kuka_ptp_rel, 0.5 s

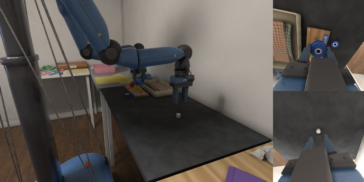R joints 4 21 73 0 -94 -94, 564 -253 863, 0 0 -100, 100 0 0, 38. L joints -12 10 88 0 -98 -77, 492 125 861, 0 0 -100, -100 0 0, 51. Torso joints 762. Base. Camera 135 -847 1151, 31 89 -32, 94 -33 -1

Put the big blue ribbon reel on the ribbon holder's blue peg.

R: PTP_REL {A1 0.02, A2 0.08, A3 -0.17, A4 0.01, A5 0.07, A6 -0.02}
L: PTP_REL {A1 -0.07, A2 2.20, A3 -3.53, A4 -0.01, A5 1.30, A6 0.07}
L: GRIP(45.1)
